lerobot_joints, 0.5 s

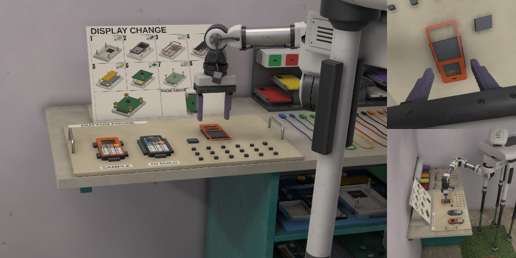R joints 70 98 -92 110 -83 85 -112, 693 -115 64, 0 1 -100, 47 88 1, 68. Torso joints 646. Base. Camera -525 1120 633, 68 -65 -33, -68 -73 3
{"j1.pos": 69.6, "j2.pos": 98.0, "j3.pos": -92.5, "j4.pos": 110.4, "j5.pos": -82.9, "j6.pos": 84.8, "j7.pos": -111.6, "grip.pos": 62, "t1.pos": 646.3, "forward.pos": 0.0, "left.pos": 0.0, "turn_left.pos": 0.0}

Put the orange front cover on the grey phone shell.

{"j1.pos": 69.9, "j2.pos": 97.7, "j3.pos": -93.0, "j4.pos": 110.2, "j5.pos": -83.5, "j6.pos": 84.5, "j7.pos": -112.0, "grip.pos": 62, "t1.pos": 646.3, "forward.pos": 0.0, "left.pos": 0.0, "turn_left.pos": 0.0}
